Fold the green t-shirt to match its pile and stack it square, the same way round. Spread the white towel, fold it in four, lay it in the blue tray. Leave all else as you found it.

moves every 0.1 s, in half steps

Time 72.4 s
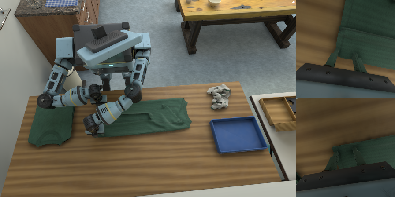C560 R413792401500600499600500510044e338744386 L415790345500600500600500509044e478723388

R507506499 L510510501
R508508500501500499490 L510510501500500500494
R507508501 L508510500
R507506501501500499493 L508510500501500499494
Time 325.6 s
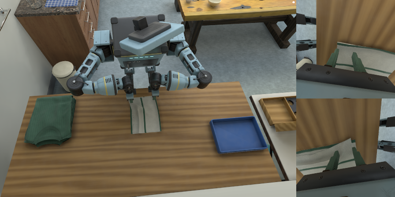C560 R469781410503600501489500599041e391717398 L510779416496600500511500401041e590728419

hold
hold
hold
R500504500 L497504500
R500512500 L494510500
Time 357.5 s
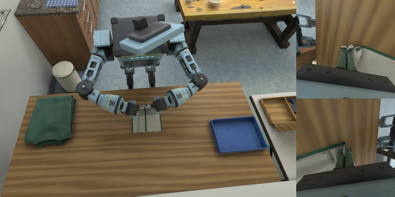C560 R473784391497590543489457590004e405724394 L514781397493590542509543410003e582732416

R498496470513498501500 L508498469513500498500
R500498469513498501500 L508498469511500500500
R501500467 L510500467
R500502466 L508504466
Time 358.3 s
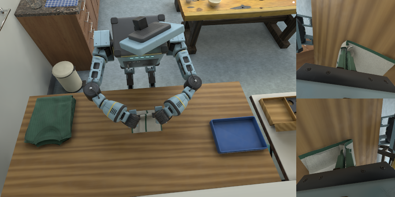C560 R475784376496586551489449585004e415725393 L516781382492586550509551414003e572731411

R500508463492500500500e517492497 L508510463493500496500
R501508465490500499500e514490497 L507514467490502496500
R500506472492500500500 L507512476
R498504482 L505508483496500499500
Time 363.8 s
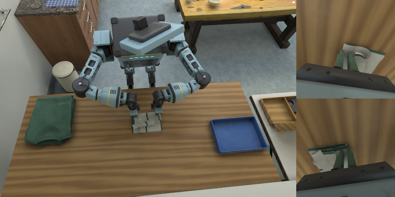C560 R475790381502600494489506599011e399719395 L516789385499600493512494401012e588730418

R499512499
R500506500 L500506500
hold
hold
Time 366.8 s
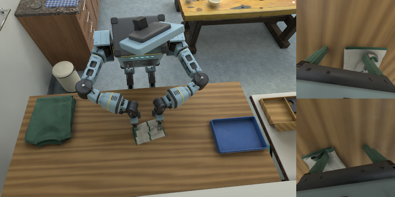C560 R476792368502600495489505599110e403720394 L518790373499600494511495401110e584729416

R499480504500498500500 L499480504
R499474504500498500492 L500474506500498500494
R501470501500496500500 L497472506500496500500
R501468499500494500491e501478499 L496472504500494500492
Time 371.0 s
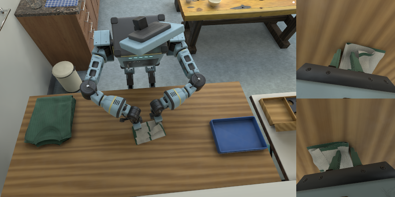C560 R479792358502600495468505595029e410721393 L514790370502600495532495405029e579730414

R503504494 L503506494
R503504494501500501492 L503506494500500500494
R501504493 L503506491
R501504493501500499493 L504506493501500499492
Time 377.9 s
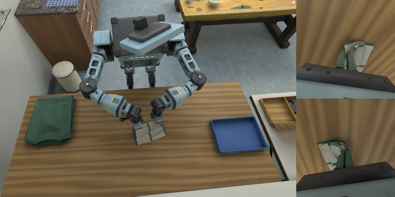C560 R480781355502600494469507595002e411717393 L515779366502600494531493405007e579724413

R501450493496504499500e497468500 L503450486496504499500e500470497
R504448493496504499500e500466500 L505450486496504499500e501470499
R503448494496506499500 L506450489496506499500
R503450497496506499500 L506448491496506499500
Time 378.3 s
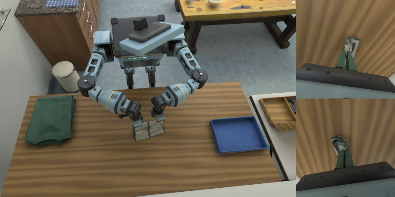C560 R481771353503600491473510596002e411710393 L516769364502600491528490404007e579718412

R500448500496506499500 L504448496494506497500
R500450506494508500500 L503448497493508499500
R499448510493508499500 L504450499493510499500
R502450513493508499500 L504450499493508499500
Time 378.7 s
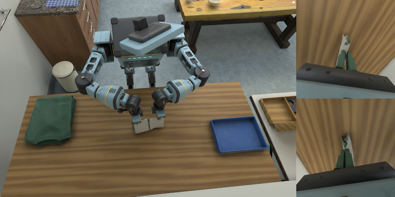C560 R481758355503599485479515597002e409704394 L517756363503599485521485403007e580712413

R500450514494510500500e493466507 L503450500494508497500e501490501
R502450516494510500500e496466507 L504450501496510499500e506466506
R500452517496508499500e496470507 L504454504496510499500e509460508
R502454518496508499500 L504452504494508500500
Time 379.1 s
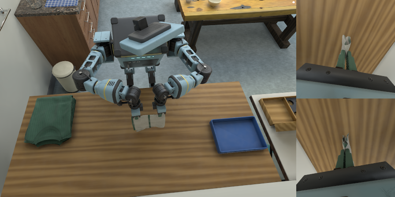C560 R481748358503598482485519597002e408697395 L518746363503598481515481403007e581706414

R503466514497508500500 L501466504497506500500
R503480508 L503480503499506499500
R500492503500502500500 L501492501
R499498501
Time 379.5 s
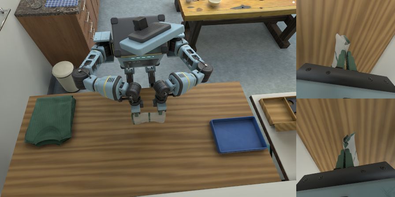C560 R482743360502598480489520597002e408694396 L519741364503598479511479403007e582704414

hold
hold
hold
hold
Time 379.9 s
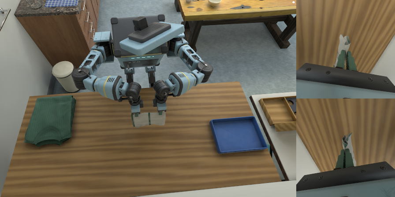C560 R481743360502598480489520597002e408694396 L519741364503598479511479403007e582704414

hold
hold
hold
hold
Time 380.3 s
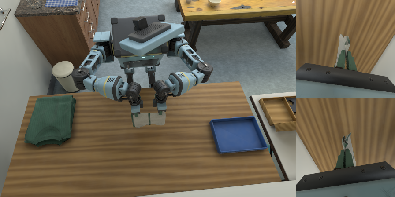C560 R481743360502598480489520597002e408695396 L519741364503598479511479403007e582704414

hold
hold
hold
hold
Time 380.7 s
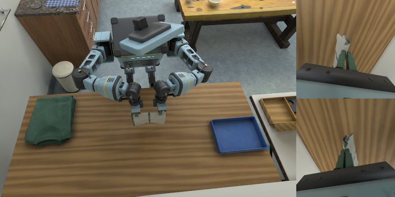C560 R481743360502598480489520597002e408695396 L518741364503598479511479403007e582704414

hold
hold
hold
hold
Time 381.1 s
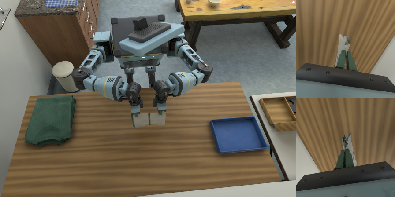C560 R481743360502598480489520597002e408695396 L518741364503598479511479403007e582704414

hold
hold
hold
hold
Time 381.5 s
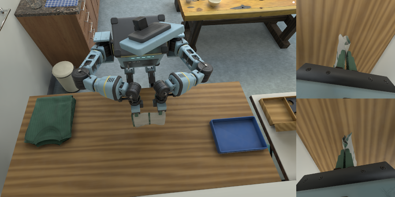C560 R481743360502598480489520597002e408695396 L518741364503598479511479403007e582704414

hold
hold
hold
hold
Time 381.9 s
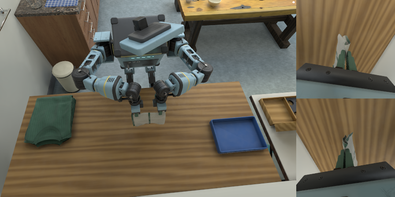C560 R481743360502598480489520597002e408695396 L518741364503598479511479403007e582704414

hold
hold
hold
hold
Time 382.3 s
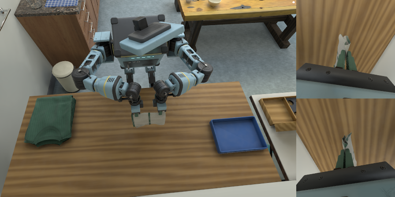C560 R481743360502598480489520597002e408695396 L519741364503598479511479403007e582704414

hold
hold
hold
hold
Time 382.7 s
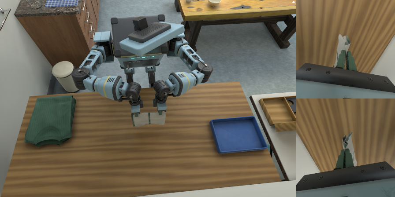C560 R481743360502598480489520597002e408695396 L519741364503598479511479403007e582704414

hold
hold
hold
hold
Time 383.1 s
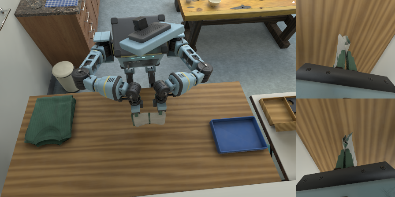C560 R481743360502598480489520597002e408695396 L519741364503598479511479403007e582704414

hold
hold
hold
hold
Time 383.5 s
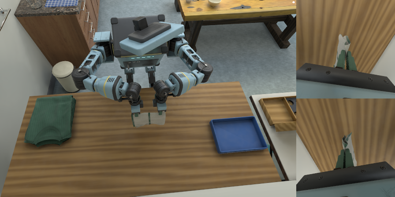C560 R481743360502598480489520597002e408695396 L519741364503598479511479403007e582704414

R501496490497500500500 L501494490497500500500
R504490479494500500500 L503490477494500500500
R505484466491500497500 L504486465492500500500
R507480453489500497500 L507482453490500499500
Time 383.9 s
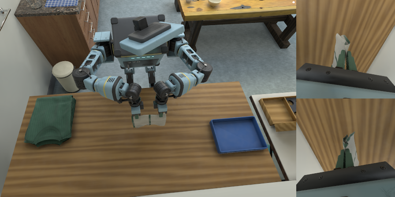C560 R482740354503597475489525596002e409694396 L519739358503597475511475404007e581703414

R508480449487500499500 L507478450489500497500
R508480449489500500500 L507478450487500499500
R507478450490500499500 L505480449489500500500
R507478450489500497500e516490501 L505480449487500499500
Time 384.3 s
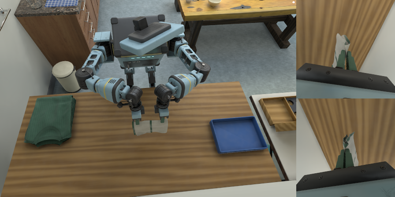C560 R484736343504594467489533594002e413693395 L521734347503594467511467406007e577701413

R505480449487500499500e518488501 L506478448487500499500
R507480453487500499500 L507478453489500497500
R505484463490500499500 L505484466491500497500
R504490479 L503492477494500500500
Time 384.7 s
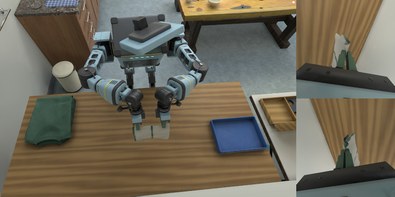C560 R485732334504592461489540591002e417692395 L522730339505592461510460409007e573699412

R501496490
R500498497 L500500497
L500500500
R500500500499500499500
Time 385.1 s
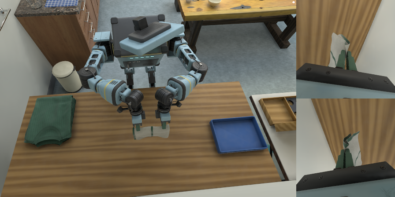C560 R485732333505592460489540591002e418692395 L522730337505591460510459409007e573699412

hold
hold
hold
hold
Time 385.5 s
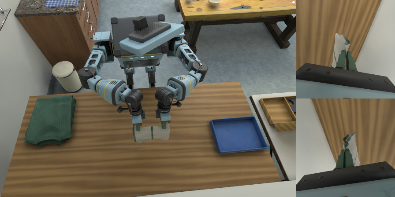C560 R485732333505591460490541591002e418692395 L522730337505591460510459409007e573699412

hold
B500501500
B500503500
B500505500
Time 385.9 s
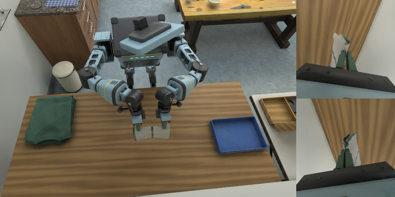C560 R486732333505591460490541591002e418692395 L523730337505591460510459409007e573699412

B501507500
B501509500
B501512500
B501514500
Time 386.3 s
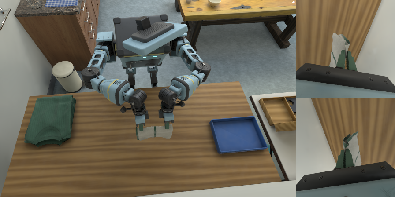C560 R489732333505591460490541591002e422692396 L526730337505591460510459409007e577699412

B501516500
B501518500
B502520500
B502523500
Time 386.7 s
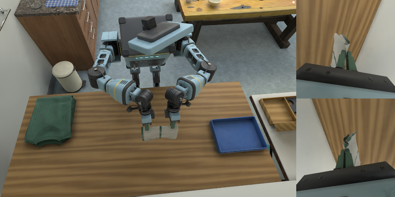C560 R499732334505591460490541591002e430692396 L535730338505591460510459409007e585699412

B502525500
B502526501
B502527501
B503529500
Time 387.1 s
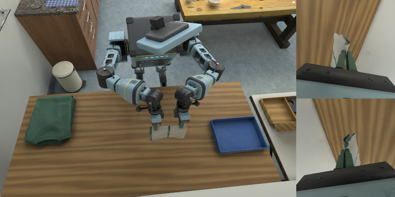C560 R509732334505591460489541591002e442692396 L546730338505591460511459409007e597699413

B503531500
B503533500
B502534500
B502535500
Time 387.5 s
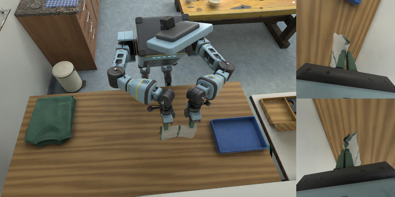C560 R524732334505591460490541591002e456692397 L561730339505591460511459409007e612699413

B503535500
B503537500
B503538500
B503538501
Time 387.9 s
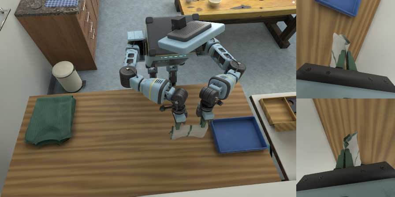C560 R542732335505591460489541591002e473692397 L579730339505591460511459409007e628699414

B503539501
B503539500
B504539500
B504539500
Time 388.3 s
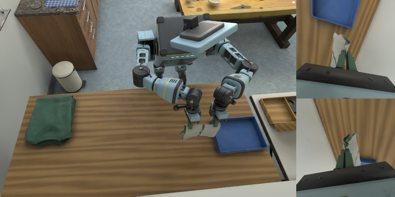C560 R558732336505591460489541591002e490692398 L595730340505591460511459409007e645699415

B503540500
B503539500
B503539500
B503538500
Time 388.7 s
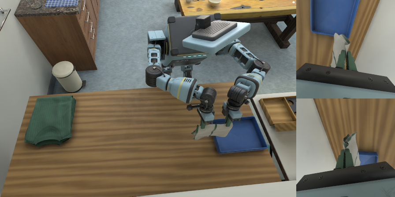C560 R578732336505591460489541591002e508692398 L615730341505591460511459409007e663699415

B503537501
B503537501
B503536500
B503535500
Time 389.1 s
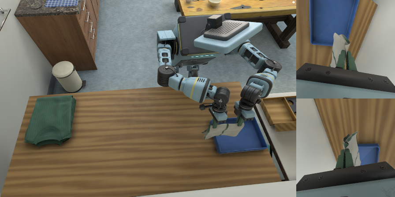C560 R594732337505591460489541591002e525692399 L631730342505591460511459409007e680699416

B503533500
B502532500
B502531500
B502530500
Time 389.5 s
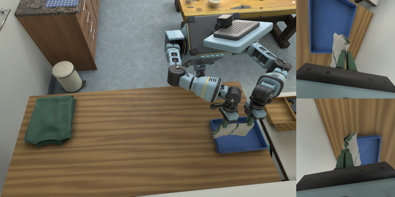C560 R609732338505591460489541591002e539692400 L645730342505591460511459409007e694699417

B502528500
B502527500
B502525501
B502523501
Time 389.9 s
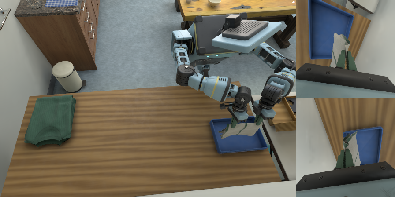C560 R621732338505591460489541591002e551692400 L657730343505591460511459409007e706699417

B502520500
B502518500
B502516500
B501514500
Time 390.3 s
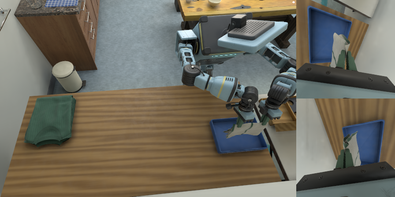C560 R628732338505591460489541591002e560692400 L665730343505591460511459409007e715699418

B501512500
B501510500
B500508500
B500505500
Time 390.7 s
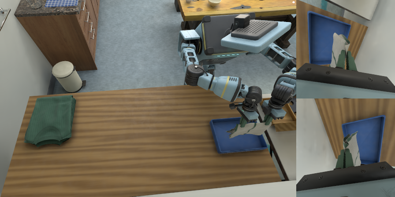C560 R632732338505591460489541591002e564692401 L669730343505591460511459409007e719699418

B500503500
hold
hold
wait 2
R500506494 L501506493
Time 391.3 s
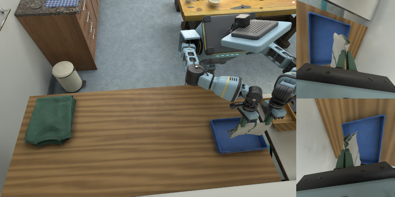C560 R633732339505591460489541591002e565692401 L670730343505591460511459409007e720699418

R501512487 L503512486497502500500
R504520479497502500500 L504520476
R507526473494502500500 L507526470497502500500
R505530472494502500500 L504530467496502499500
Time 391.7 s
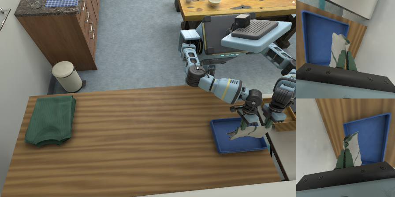C560 R634736334505591458490542590002e567694400 L671734338504591458510458410007e719702417

R504530470496504499500 L502530469496502499500
R504530470496502499500 L503532472494502500500
R504532473496502499500 L505532472494502500500
R505532472497502500500 L505532469
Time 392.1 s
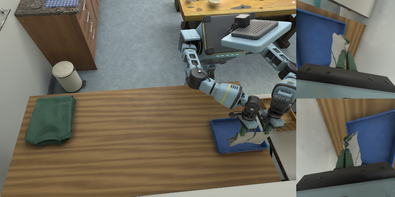C560 R634743328504589455492545589002e570699399 L672741332504589455508455411007e717706416

R504532470497500500500 L504530470497500500500
R503534475 L501534476
R501538482497500500500 L501538482499500499500
R501538493 L500538492
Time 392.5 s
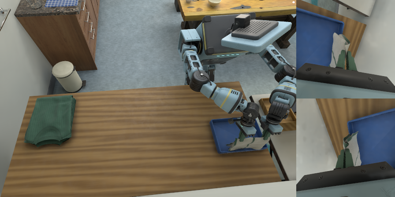C560 R635750323504588453492547588002e574704398 L672749326504589454508454412007e713710415

R501540504e493514499 L500540506
R499540513e489510497 L500540514
R496538518503500500500 L497540520
R495536523 L496536524501500501500
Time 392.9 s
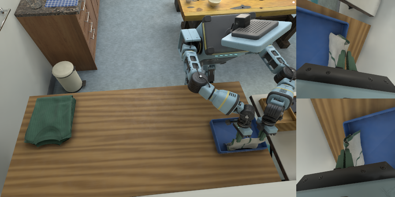C560 R635758324504588453492547588002e572707398 L672756328504589454508454412007e716715415

R496536527503500500500 L496536530504500501500e523510505
R498532531504500501500 L498532531506500500500
R496530533504500501500 L498530531
R496530530506500500500 L496530530504500501500
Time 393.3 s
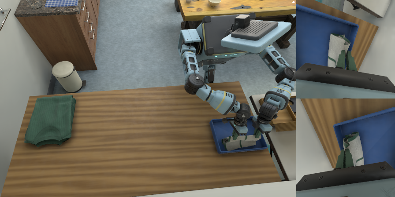C560 R634767332504590456491544589002e567710397 L671765335504590456508456411007e720717416

R495534531507500501500e489508500 L498532531507500501500
R496532533507500501500e487504502 L496532533508502500500
R496530533507500499500e490506499 L496532533508500500500
R496532533508500500500e489512500 L496532535507500501500
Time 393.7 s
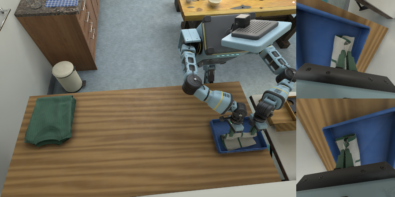C560 R633774339504592461491539592002e565712397 L670772342504592461508461408007e723720418

R496530533507500501500 L496530533506500500500
R496530533507500501500 L496532533508500500500
R496530533507500501500 L496530533508500500500
R495530534507500501500 L496528535507500501500
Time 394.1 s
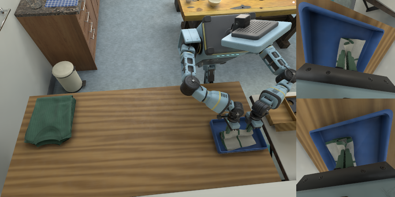C560 R632780345503594465491535593002e562715397 L669778349503594466509466406007e726724419

R495528534508500500500 L496528535507500501500
R495526537510500501500 L496526538510500501500
R496522538510500501500 L496524538510500501500
R497516528507500501500 L497516528507500501500
